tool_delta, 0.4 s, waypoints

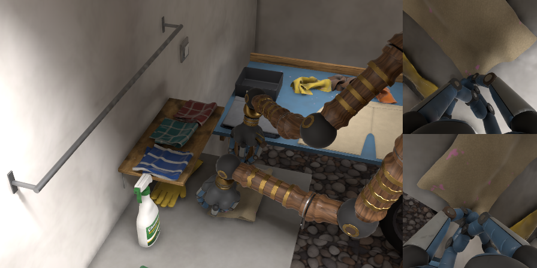R 144 1271 1537, -17 97 -18, -93 -10 35, 0, tips 0 -5 175, -25 0 113, 0 14 178, 14 0 153. L 37 1270 1285, -13 94 30, 94 21 -27, 22, tips 0 4 174, -25 0 113, 0 -38 179, 16 0 149. Base. Camera 2206, -1 59 81, 100 1 0

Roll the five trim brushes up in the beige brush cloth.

R500500500500500500503t500505498i499500500m500509500r502500498 L500500500500500500504t500499500i499500501m500495500r503500498
